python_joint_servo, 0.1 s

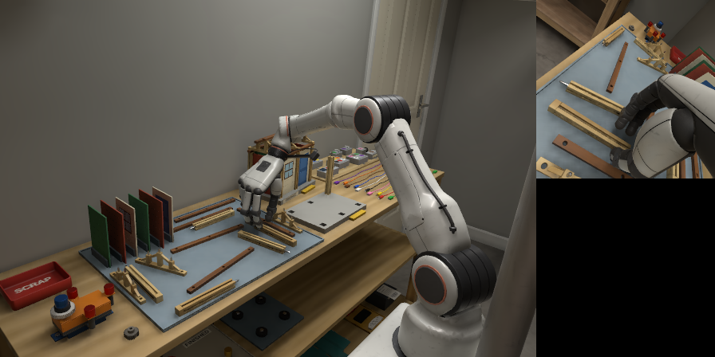R joints 21 39 74 3 100 -150, 645 -95 47, 0 0 -100, 0 100 0, 30, tips 21 41 176, 34 92 178, 9 92 178, -14 57 94, -30 55 84. Torso joints 468. Base. Camera -113 726 616, 63 -69 -36, -73 -68 4
arm.servo_j([0.360, 0.675, 1.290, 0.060, 1.753, -2.624])
arm.gripper.move(0.030)
arm.move_thumb(0.021, 0.041, 0.176)
arm.move_index(0.034, 0.092, 0.178)
arm.move_middle(0.009, 0.092, 0.178)
arm.move_ring(-0.014, 0.057, 0.094)
arm.move_little(-0.030, 0.055, 0.084)
torso.move(0.468)
base.move(0.000, 0.000, 0.000)

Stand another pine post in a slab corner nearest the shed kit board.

arm.servo_j([0.361, 0.690, 1.302, 0.076, 1.723, -2.628])
